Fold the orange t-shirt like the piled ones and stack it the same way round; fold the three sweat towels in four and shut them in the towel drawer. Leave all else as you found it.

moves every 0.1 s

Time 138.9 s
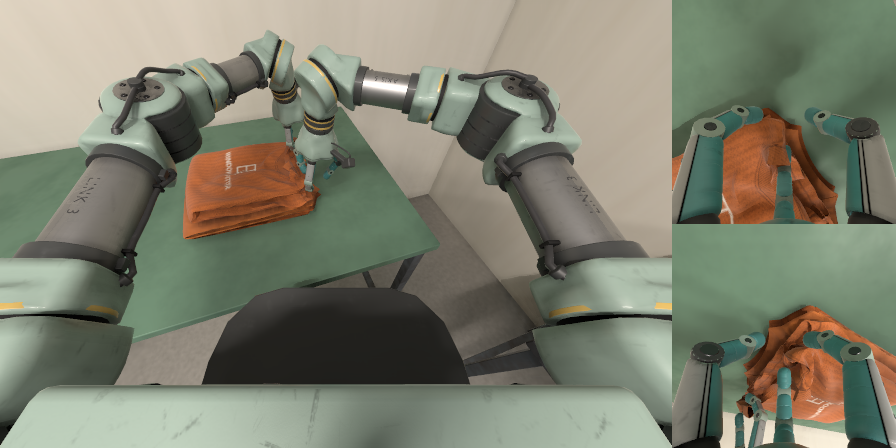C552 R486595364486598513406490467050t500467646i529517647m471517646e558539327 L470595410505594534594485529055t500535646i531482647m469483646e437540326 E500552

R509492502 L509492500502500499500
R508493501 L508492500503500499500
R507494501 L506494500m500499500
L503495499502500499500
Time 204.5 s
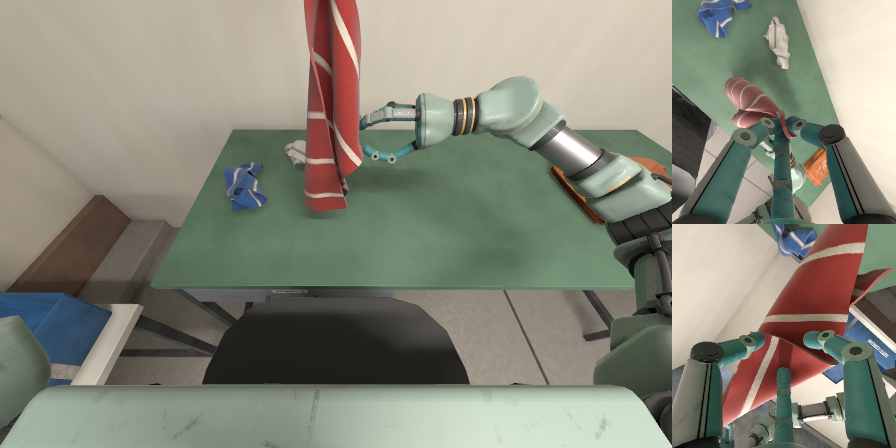C552 R515560355405525517487517402051t500467646i529517646m471516647e619566298 L494501355509586549498451587000t500511648i505496648m495495648e434478290 E500552

hold
hold
hold
hold
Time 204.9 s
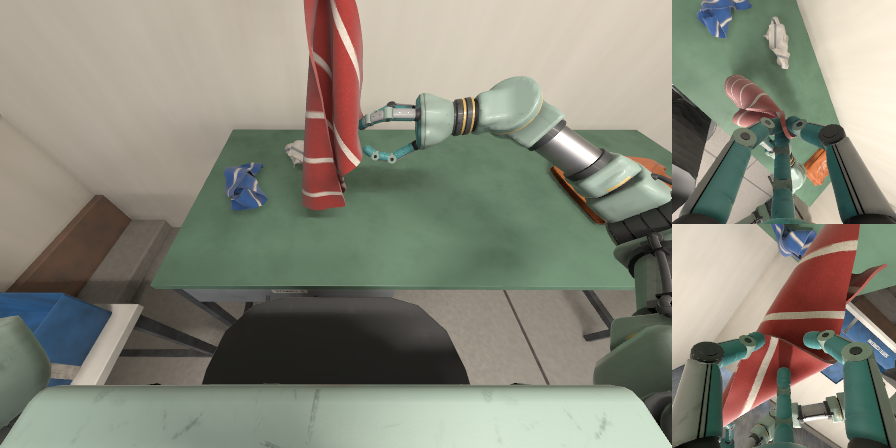C552 R515560355405525517487517402051t500467646i529517646m471516647e619566298 L494501355509586549498451587000t500511648i505496648m495495648e434478290 E500552

hold
hold
hold
hold
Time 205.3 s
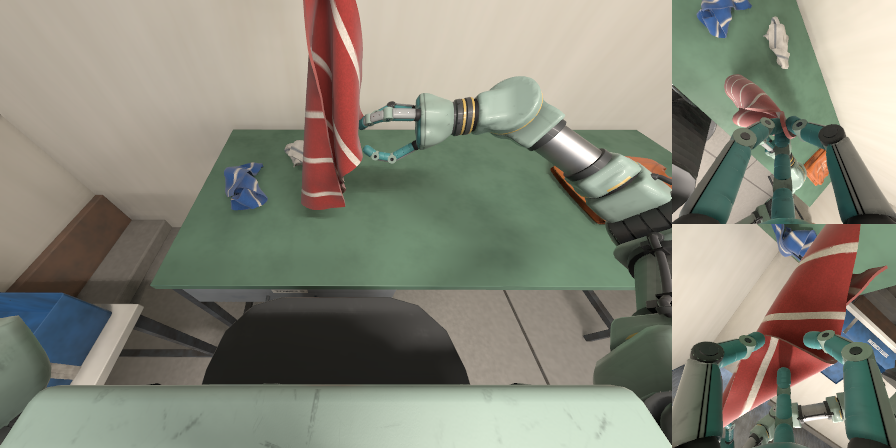C552 R515560355405525517487517402051t500467646i529517646m471516647e619566298 L494501355509586549498451587000t500511648i505496648m495495648e434478290 E500552

hold
hold
hold
hold
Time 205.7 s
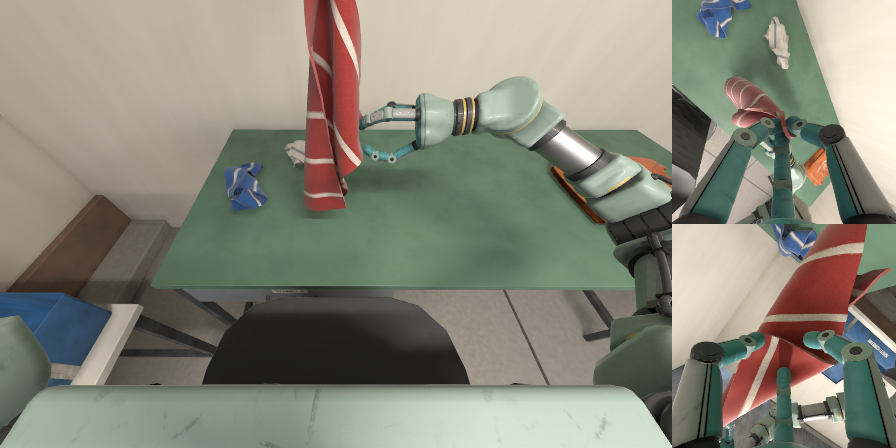C552 R515560355405525517487517402051t500467646i529517646m471516647e619566298 L494501355509586549498451587000t500511648i505496648m495495648e434478290 E500552

hold
hold
hold
hold
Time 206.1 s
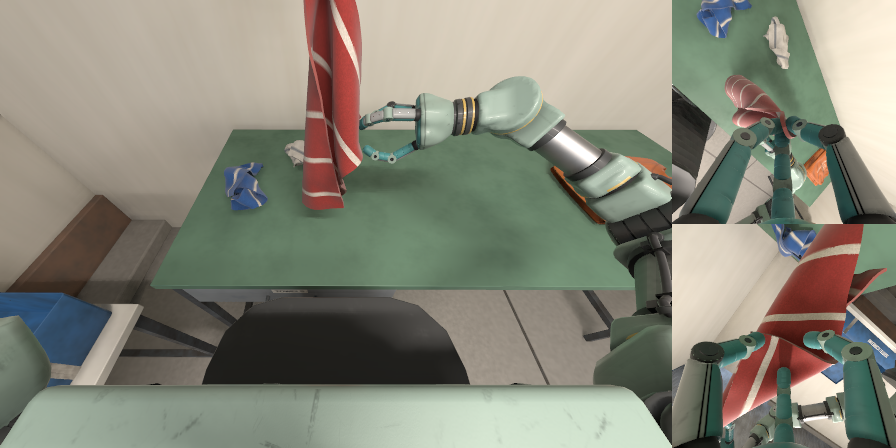C552 R515560355405525517487517402051t500467646i529517646m471516647e619566298 L494501355509586549498451587000t500511648i505496648m495495648e434478290 E500552

hold
hold
hold
hold
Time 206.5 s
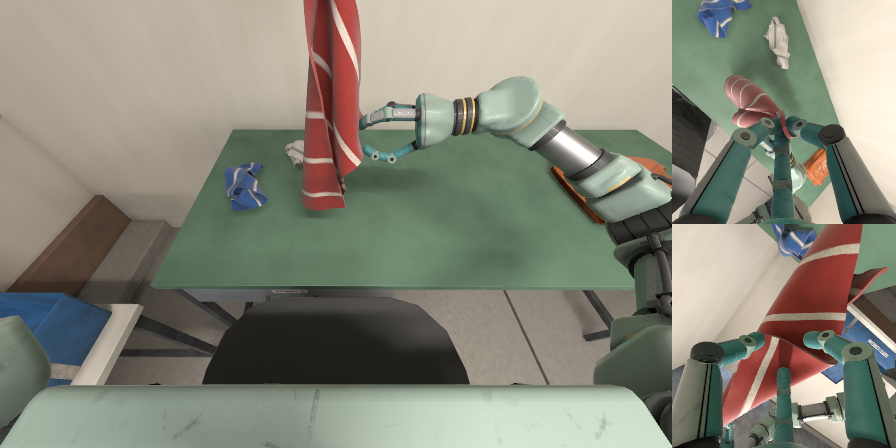C552 R515560355405525517487517402051t500467646i529517646m471516647e619566298 L494501355509586549498451587000t500511648i505496648m495495648e434478290 E500552

hold
hold
hold
hold
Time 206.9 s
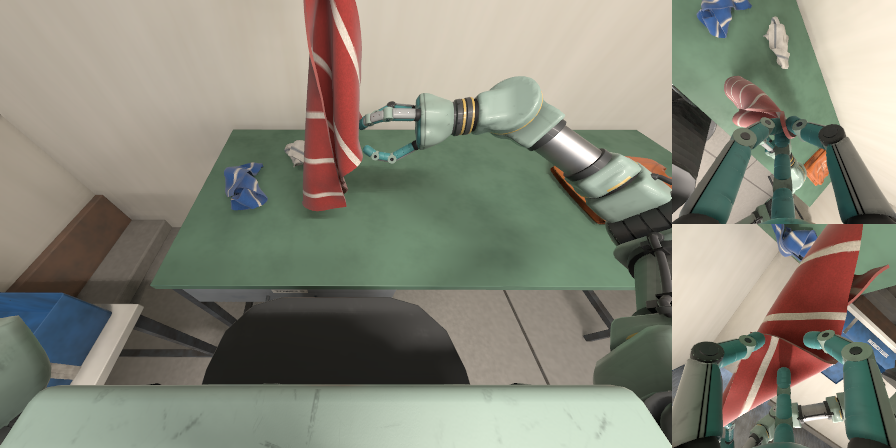C552 R515560355405525517487517402051t500467646i529517646m471516647e619566298 L494501355509586549498451587000t500511648i505496648m495495648e434478290 E500552

hold
hold
hold
hold
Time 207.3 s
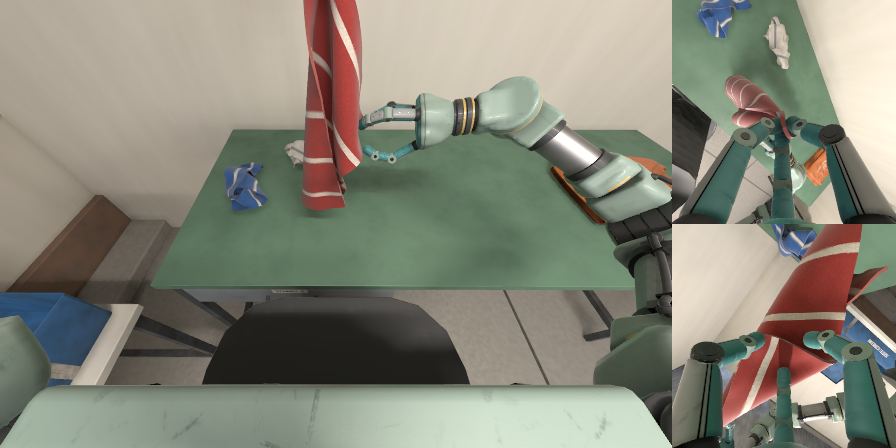C552 R515560355405525517487517402051t500467646i529517646m471516647e619566298 L494501355509586549498451587000t500511648i505496648m495495648e434478290 E500552

hold
R504499497
R509500496
R515500494
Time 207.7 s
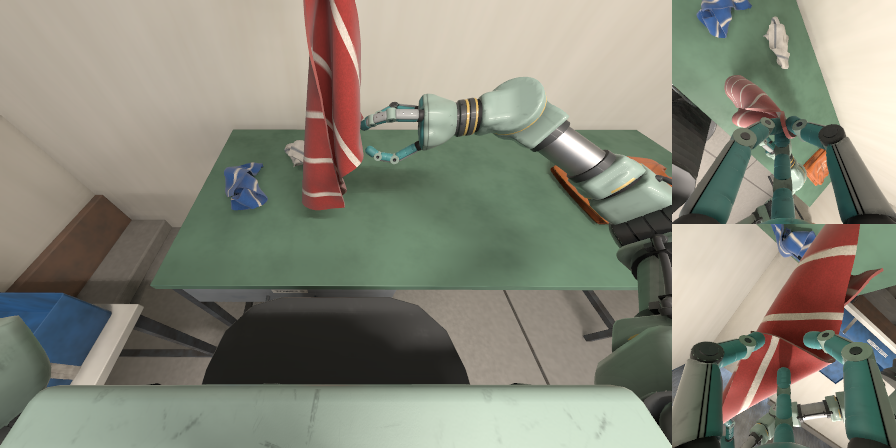C552 R517560355405525517487517402051t500467646i529517646m471516647e620566297 L494501355509586549498451587000t500511648i505496648m495495648e434478290 E500552

R519501493 L499499498500500501500
R522502492 L499498498500505503500
R524502492 L498498499500510505500
R524502492 L498498499500514507500
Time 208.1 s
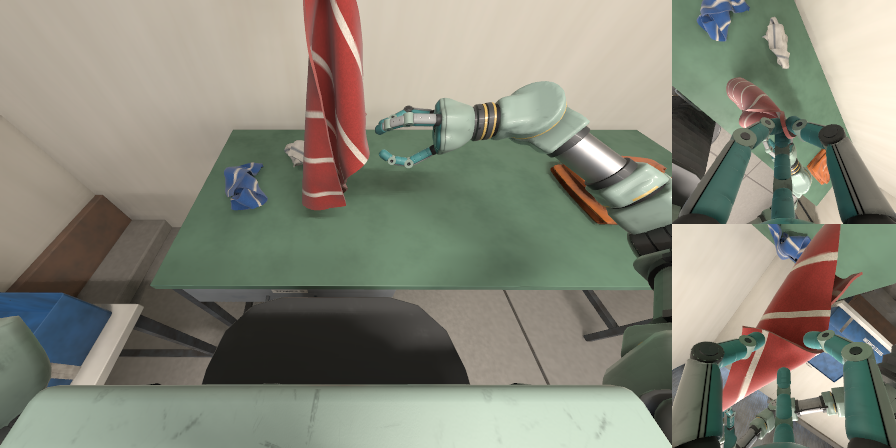C552 R525561353405525517487517402051t500467646i529517646m471516647e624566293 L494501355509587549505451587000t500511648i505496648m495495648e434478290 E500552

R524502492500500499500 L498499499499515508500
R522501492 L498499499499516508500
R519501493 L499499499499516508500
R514501494 L499499499500516508500
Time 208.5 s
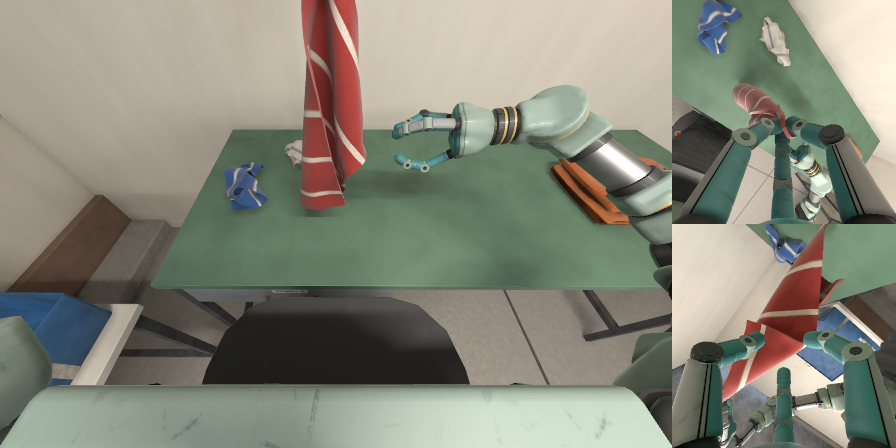C552 R532562351405526517487517402051t500467646i529517646m471516647e628566287 L493501355509588546525453585000t500511648i505495648m495495648e435478291 E500552

R510500496 L498499499500516508500
L498499499500516508500
R502499498 L498498499499516508500
L498498499499517508500
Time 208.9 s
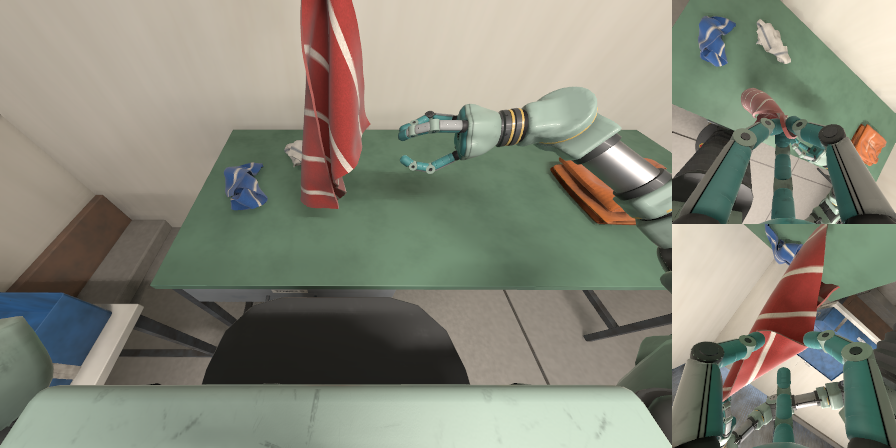C552 R534562350405526517487517402051t500467646i529517646m471516647e629566285 L493501355509589544544457579000t500511648i504495648m495495648e436478291 E500552

L498498498499517508500
L498498498500516508500
L498499498500516508500
L498499499500516508500
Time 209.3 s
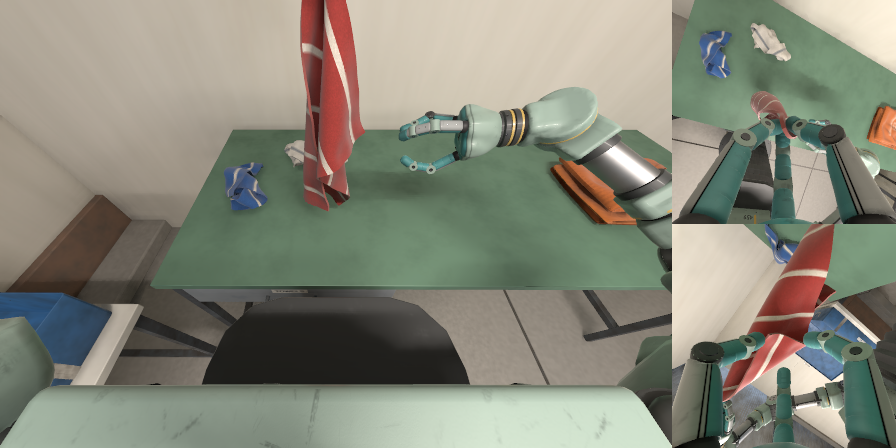C552 R534562350405526517487517402051t500467646i529517646m471516647e629566285 L493501355509590542562462569000t500511648i504495648m494495648e437478291 E500552

L498499499499516508500
L498499499499516508500
L499499499499516508500
L499498499499516508500
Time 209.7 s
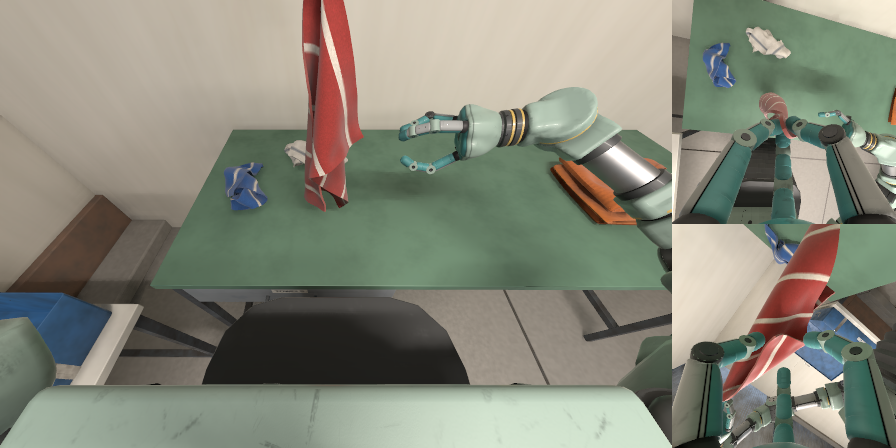C552 R534562350405526517487517402051t500467646i529517646m471516647e629566285 L493501355508592539577469557000t500511648i504495648m494495648e439478291 E500552

L499498499500516508500
L498498498500516508500
L498499498500516507500
L498499498499511505500
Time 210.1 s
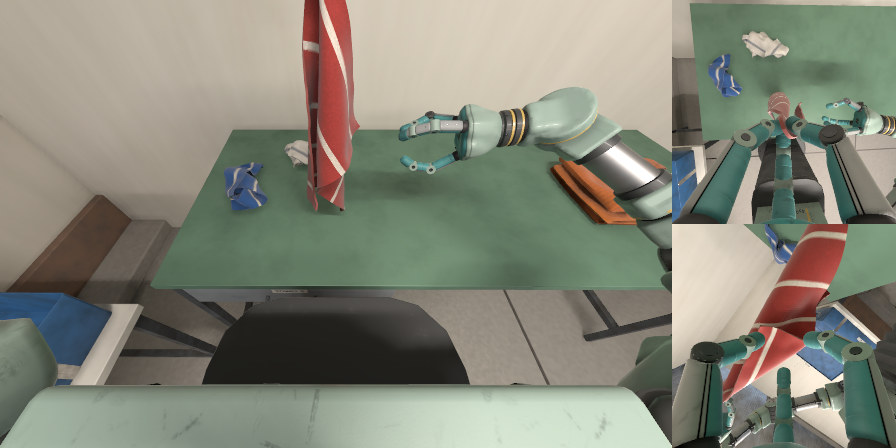C552 R534562350405526517487517402051t500467646i529517646m471516647e629566285 L493501355507592538588477542000t500511648i503495648m494495648e441478291 E500552

hold
L499499499500502501500
hold
hold
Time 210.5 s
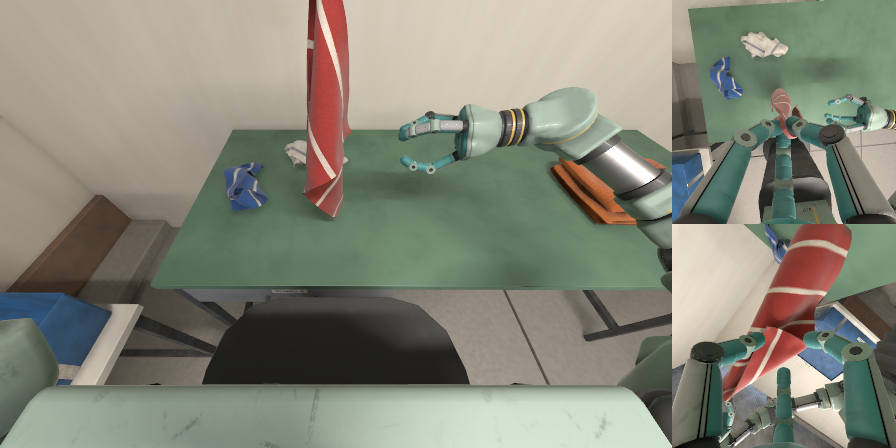C552 R534562350405526517487517402051t500467646i529517646m471516647e629566285 L493501355506593537590478539000t500511648i503495648m494495648e442478291 E500552

hold
hold
hold
L498499498
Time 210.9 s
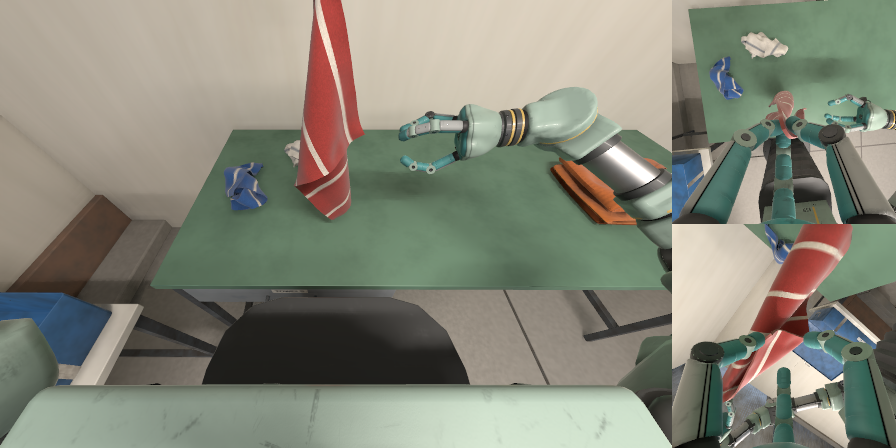C552 R534562350405526517487517402051t500467646i529517646m471516647e629566285 L493501355506593537590478539000t500511648i503495648m494495648e442478291 E500552

L496499498
hold
hold
hold
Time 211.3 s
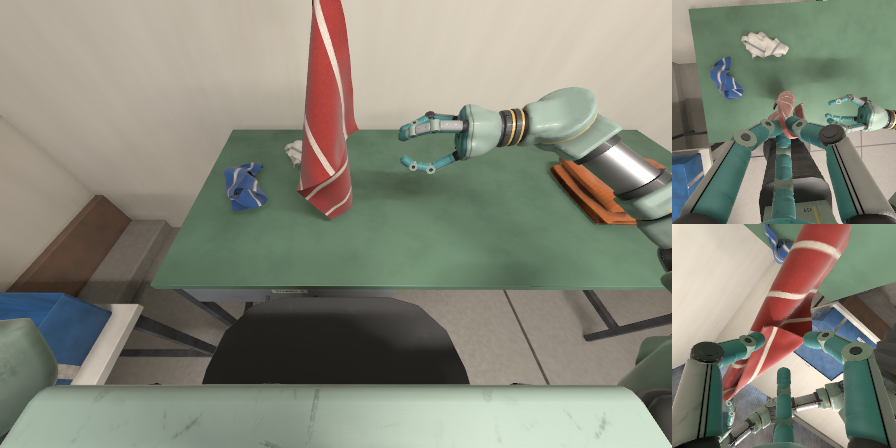C552 R534562350405526517487517402051t500467646i529517646m471516647e629566285 L492501355506593537589478539000t500511648i503495648m494495648e441478291 E500552

hold
hold
hold
hold
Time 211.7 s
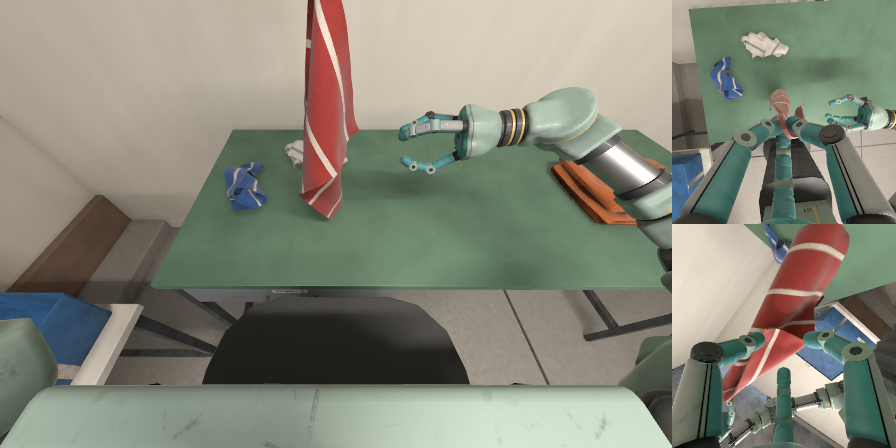C552 R534562350405526517487517402051t500467646i529517646m471516647e629566285 L492501355506593537589478539000t500511648i503495648m494495648e441478291 E500552

hold
hold
hold
hold
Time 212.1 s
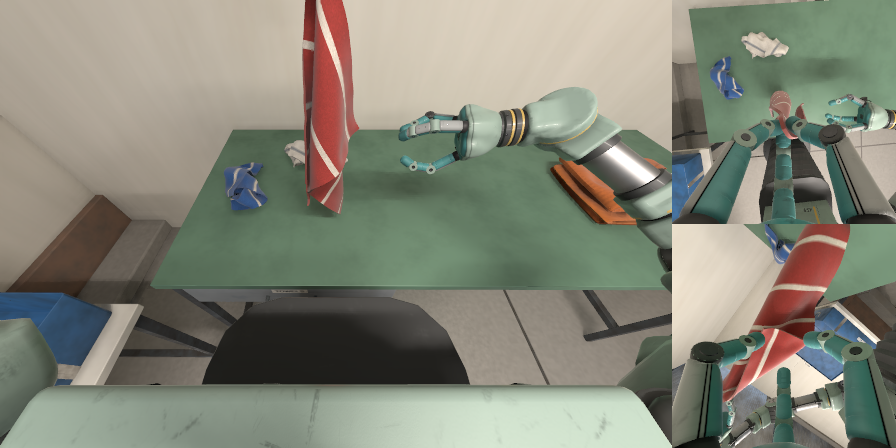C552 R534562350405526517487517402051t500467646i529517646m471516647e629566285 L492501355506593537589478539000t500511648i503495648m494495648e441478291 E500552

hold
hold
hold
hold
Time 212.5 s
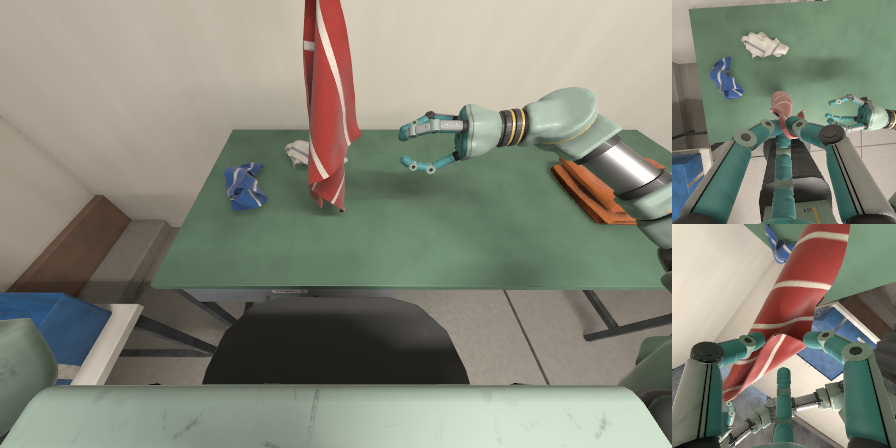C552 R534562350405526517487517402051t500467646i529517646m471516647e629566285 L492501355506593537589478539000t500511648i503495648m494495648e441478291 E500552

hold
hold
hold
hold
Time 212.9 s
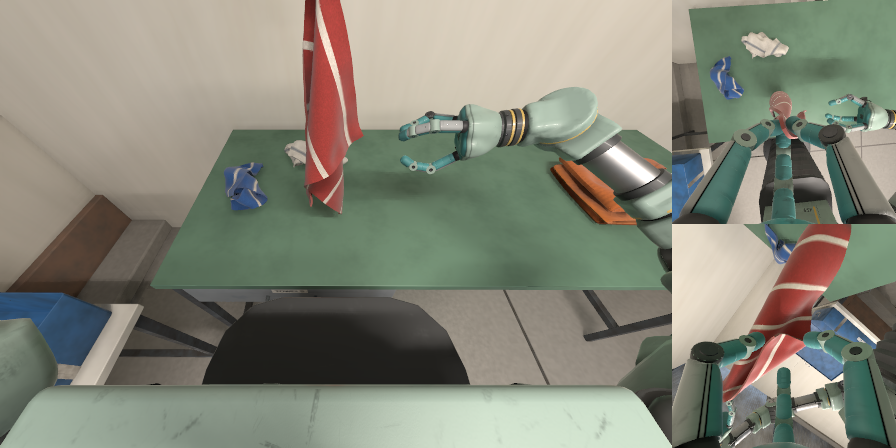C552 R534562350405526517487517402051t500467646i529517646m471516647e629566285 L492501355506593537590478539000t500511648i503495648m494495648e441478291 E500552

hold
hold
hold
hold
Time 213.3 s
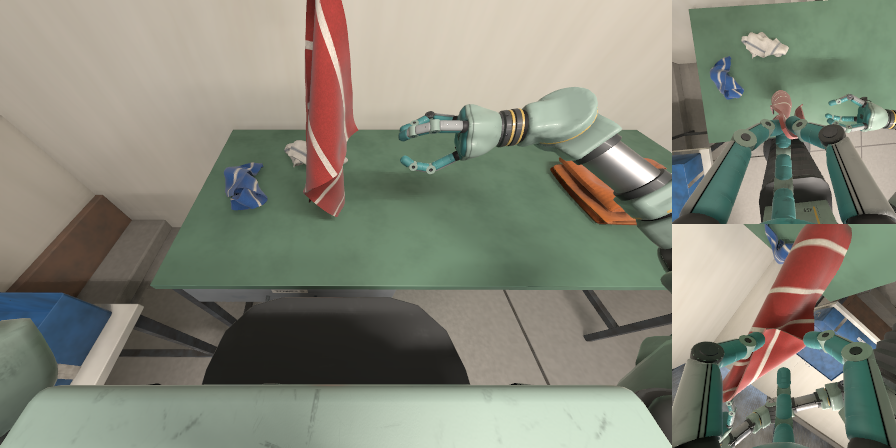C552 R534562350405526517487517402051t500467646i529517646m471516647e629566285 L492501355506593537590478539000t500511648i503495648m494495648e441478291 E500552

hold
hold
hold
hold
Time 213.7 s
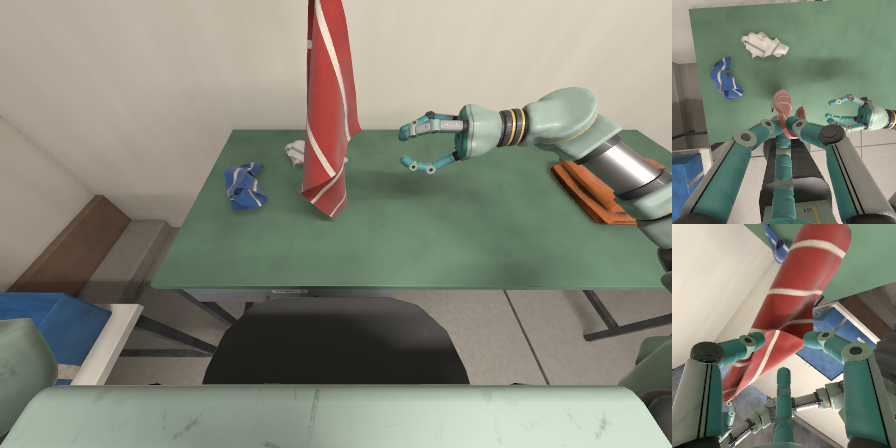C552 R534562350405526517487517402051t500467646i529517646m471516647e629566285 L492501355506593537590478539000t500511648i503495648m494495648e441478291 E500552

hold
hold
hold
hold
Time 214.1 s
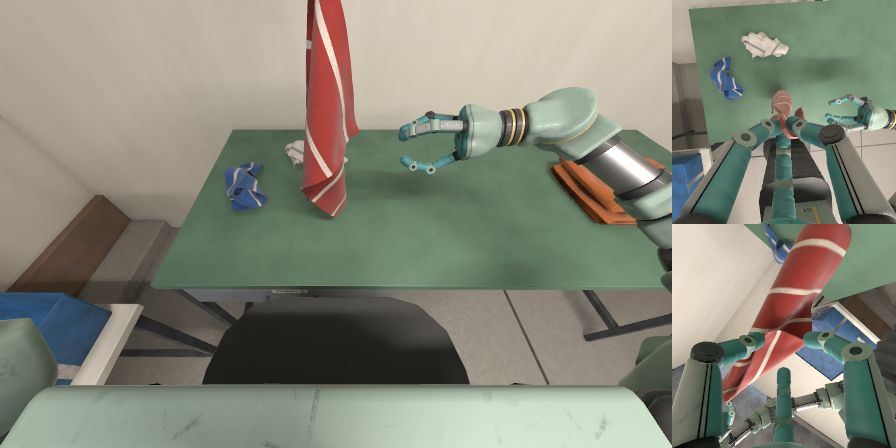C552 R534562350405526517487517402051t500467646i529517646m471516647e629566285 L492501355506593537590478539000t500511648i503495648m494495648e441478291 E500552

hold
hold
hold
hold
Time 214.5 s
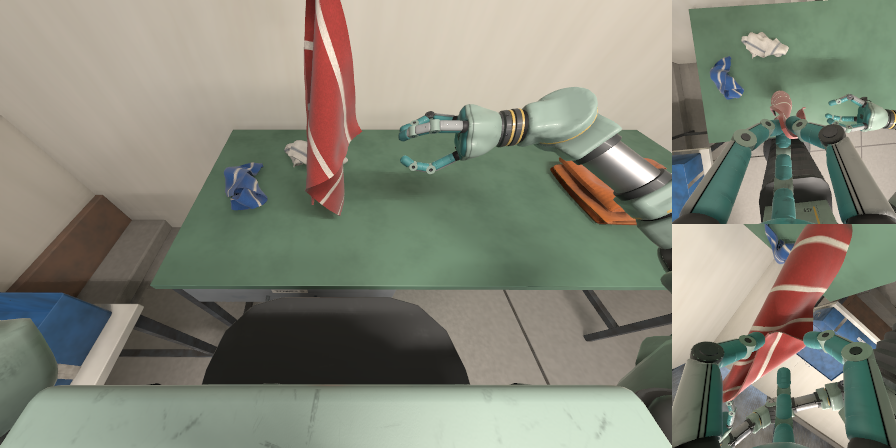C552 R534562350405526517487517402051t500467646i529517646m471516647e629566285 L492501355506593537589478539000t500511648i503495648m494495648e441478291 E500552

hold
hold
hold
hold
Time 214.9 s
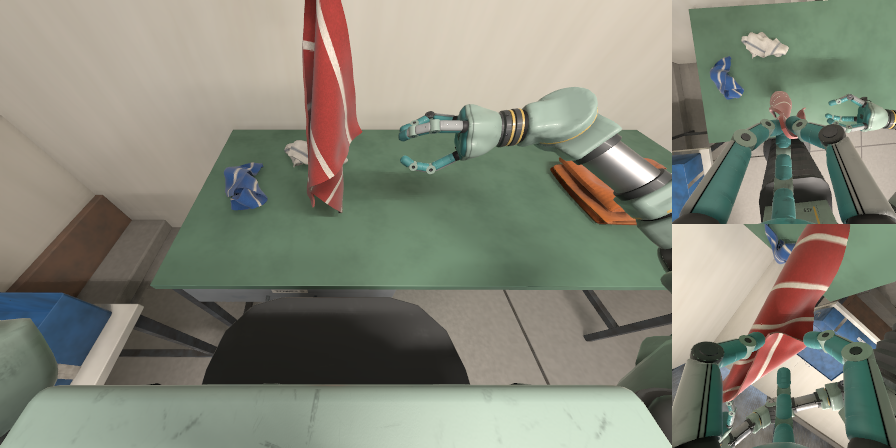C552 R534562350405526517487517402051t500467646i529517646m471516647e629566285 L492501355506593537589478539000t500511648i503495648m494495648e441478291 E500552

hold
hold
hold
hold
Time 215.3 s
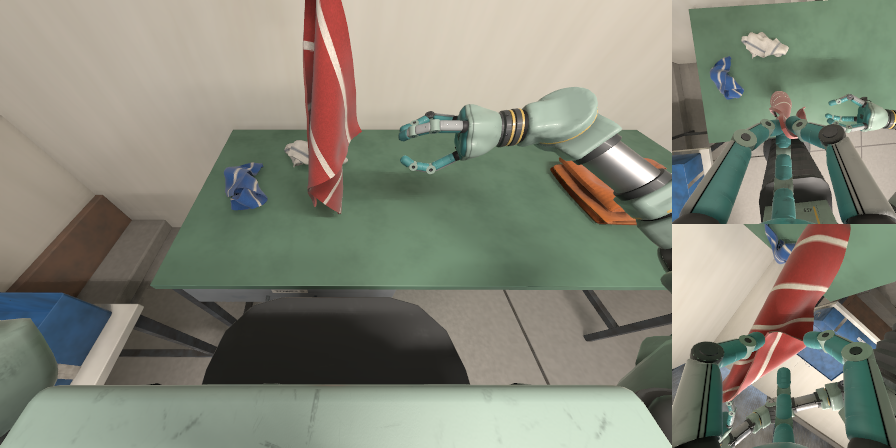C552 R534562350405526517487517402051t500467646i529517646m471516647e629566285 L492501355506593537590478539000t500511648i503495648m494495648e441478291 E500552

hold
hold
hold
hold
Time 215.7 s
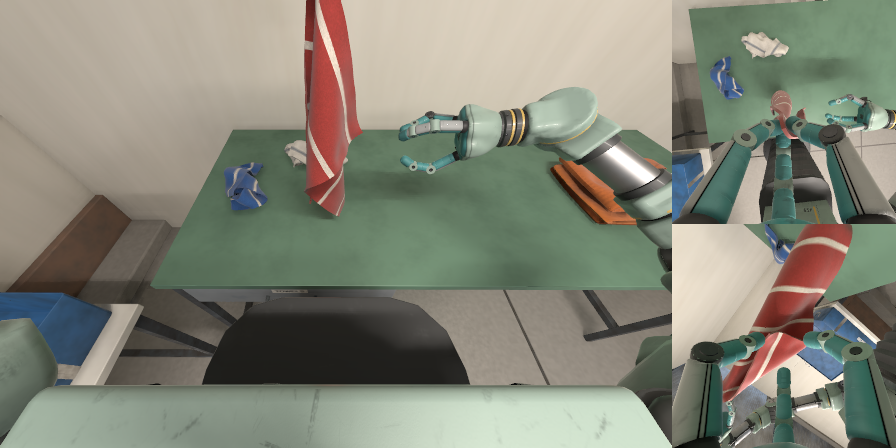C552 R534562350405526517487517402051t500467646i529517646m471516647e629566285 L492501355506593537590478539000t500511648i503495648m494495648e441478291 E500552

hold
hold
hold
hold
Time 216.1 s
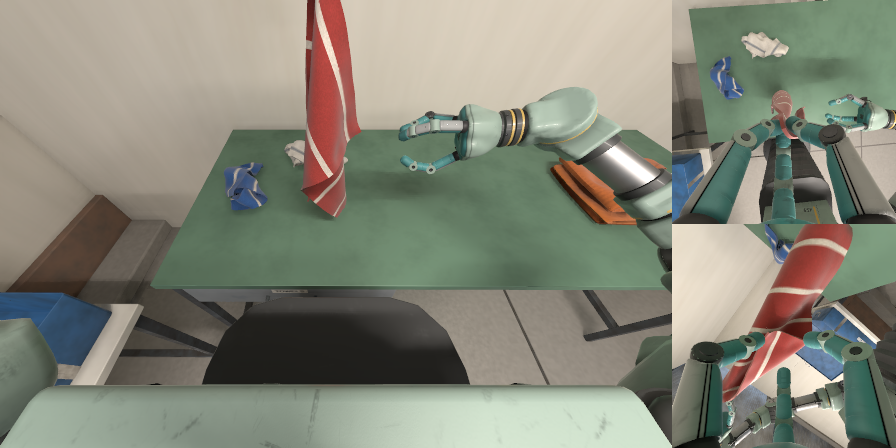C552 R534562350405526517487517402051t500467646i529517646m471516647e629566285 L492501355506593537590478539000t500511648i503495648m494495648e441478291 E500552

hold
hold
hold
hold
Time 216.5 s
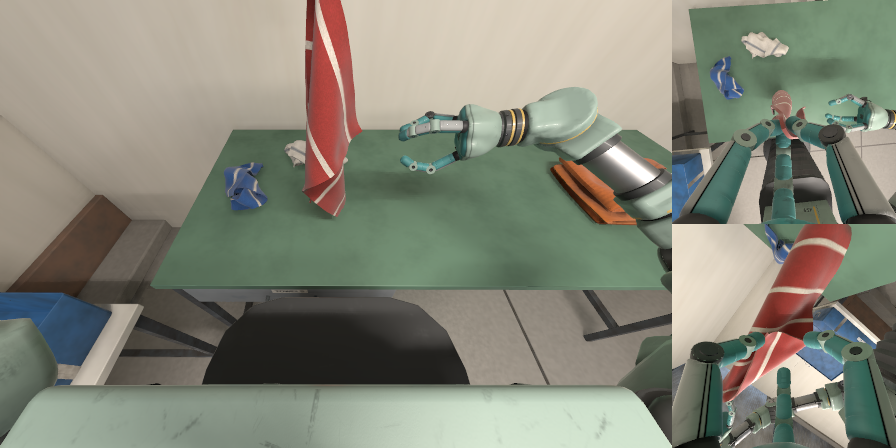C552 R534562350405526517487517402051t500467646i529517646m471516647e629566285 L492501355506593537590478539000t500511648i503495648m494495648e441478291 E500552

hold
hold
hold
hold
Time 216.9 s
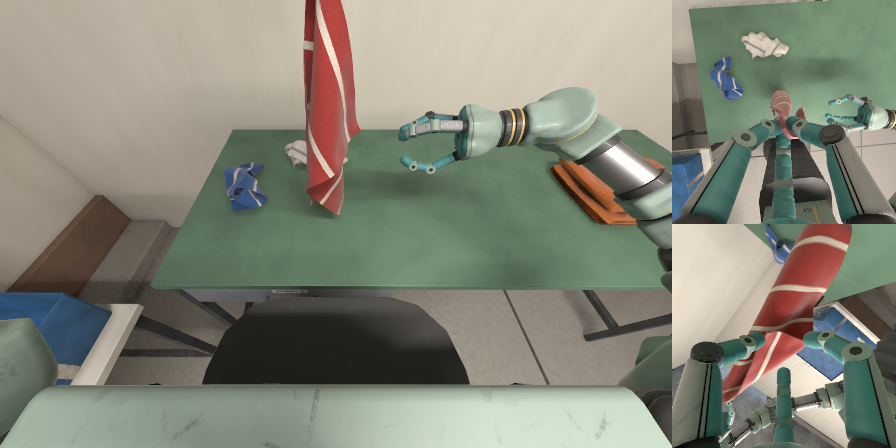C552 R534562350405526517487517402051t500467646i529517646m471516647e629566285 L492501355506593537590478539000t500511648i503495648m494495648e441478291 E500552

hold
hold
hold
hold
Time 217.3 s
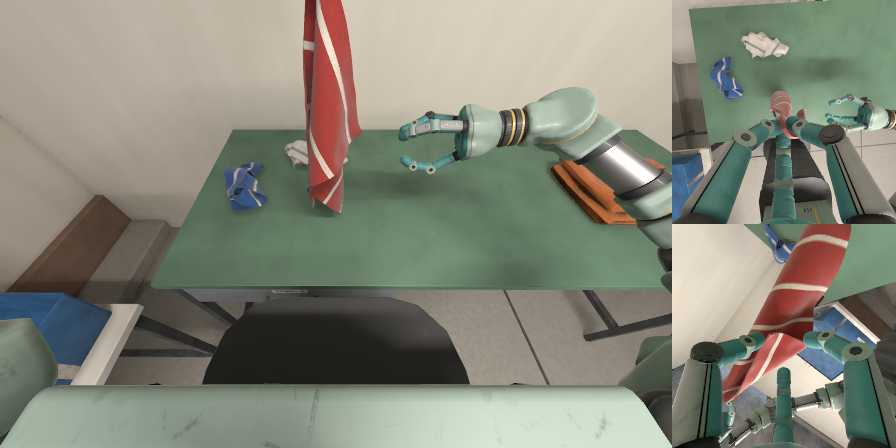C552 R534562350405526517487517402051t500467646i529517646m471516647e629566285 L492501355506593537590478539000t500511648i503495648m494495648e441478291 E500552

hold
hold
R495496503498494501500t500502500i498499500m502499500
R491494507496489501500t500505499i493496498m507496498
